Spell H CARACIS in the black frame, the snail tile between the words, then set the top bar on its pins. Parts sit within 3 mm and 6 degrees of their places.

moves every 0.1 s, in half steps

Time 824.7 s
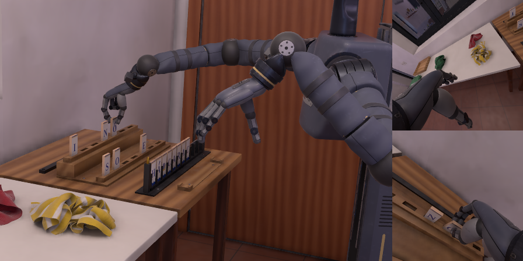C514 R440627786498600501407498536012t515533624i524560625m506560625r490540566l479539559e537568812 L521582588500600500600500501096t515512623i521394624m504394625r487393622l472396602e602585564

Rt500504500i499495500m500496500
Rt500504500i499495500m500495500
Rt500499500i500495500m500495500
Rt500503499i500498499m500499499
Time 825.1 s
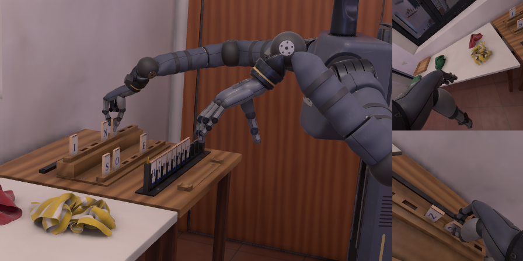C514 R440628786498600501407498536006t515535625i524555626m506556626r490540566l479539559e537568811 L521582588500600500600500501096t515512623i521394624m504394625r487393622l472396602e602585564

R500498500t501511496i499497498m500498498r500500498l500501499
R500478500t502519493i498495497m500496497r500500497l501500497
R504452501t502518493i498493497m499493496r500500497l501500497
R522426497t501516494i498492497r500500497l501500497
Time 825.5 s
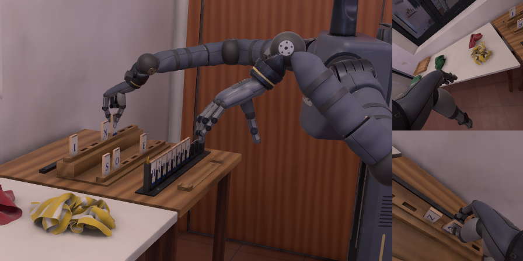C514 R440623786498600501407498536003t515538624i523556625m507556625r490540563l479539557e537566812 L521583588500600500600500501096t515512623i521394624m504394625r487393622l472396602e602585564

R545414494t501515495r500500497
R571422489m500493497r500500497l500500498
R589438485r500500497l500500498
R602458485
